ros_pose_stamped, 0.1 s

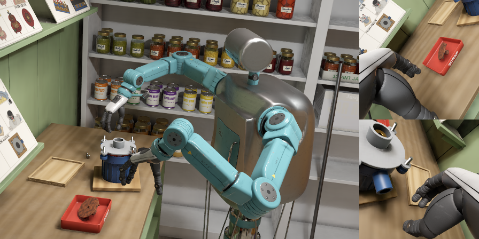R 472 -351 1019, 0 1 -100, 90 44 0, 35, tips 15 22 125, 24 72 125, 6 72 125. L 513 271 1092, 0 -1 -100, -71 71 0, 95, tips 15 9 124, 21 -98 126, 4 -103 126. Base. Camera 861 1459 1760, -33 -88 -35, -94 31 9
right_pose: {position: {x: 0.4725, y: -0.3512, z: 1.0194}, orientation: {x: -0.531, y: -0.847, z: -0.003, w: 0.003}}
right_gripper: {position: 0.0349}
right_thumb: {thumb_x: 0.0146, thumb_y: 0.0218, thumb_z: 0.1247}
right_index: {index_x: 0.0236, index_y: 0.0718, index_z: 0.1255}
right_middle: {middle_x: 0.0061, middle_y: 0.0715, middle_z: 0.1251}
left_pose: {position: {x: 0.5127, y: 0.2708, z: 1.0919}, orientation: {x: 0.383, y: -0.924, z: 0.002, w: 0.002}}
left_gripper: {position: 0.0947}
left_thumb: {thumb_x: 0.0152, thumb_y: 0.0092, thumb_z: 0.1239}
left_index: {index_x: 0.0208, index_y: -0.0983, index_z: 0.1264}
left_middle: {middle_x: 0.0044, middle_y: -0.1026, middle_z: 0.1256}
base: {forward: 0.0000, left: 0.0000, turn_left: 0.000}

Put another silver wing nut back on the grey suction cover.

right_pose: {position: {x: 0.4787, y: -0.3905, z: 0.9837}, orientation: {x: -0.532, y: -0.847, z: -0.002, w: 0.001}}
right_gripper: {position: 0.0353}
right_thumb: {thumb_x: 0.0148, thumb_y: 0.0213, thumb_z: 0.1239}
right_index: {index_x: 0.0235, index_y: 0.0717, index_z: 0.1255}
right_middle: {middle_x: 0.0060, middle_y: 0.0716, middle_z: 0.1251}
left_pose: {position: {x: 0.5126, y: 0.2709, z: 1.0918}, orientation: {x: 0.383, y: -0.924, z: 0.002, w: 0.002}}
left_gripper: {position: 0.0949}
left_thumb: {thumb_x: 0.0153, thumb_y: 0.0088, thumb_z: 0.1243}
left_index: {index_x: 0.0210, index_y: -0.1027, index_z: 0.1249}
left_middle: {middle_x: 0.0045, middle_y: -0.1025, middle_z: 0.1256}
base: {forward: -0.0001, left: -0.0001, turn_left: 0.000}
